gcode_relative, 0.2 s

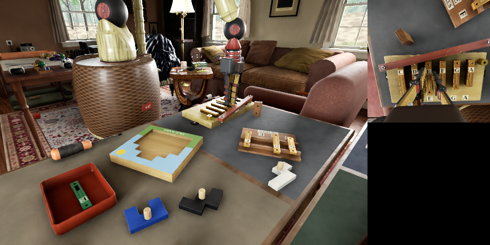R 481 224 59, 1 0 -100, -16 -99 0, 16. Camera 850 -544 348, -57 70 -43, 78 63 -1

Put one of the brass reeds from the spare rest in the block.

G91 G1 X0.2 Y0.2 Z-2.4 A0.0 B0.0 C0.0 S8.3
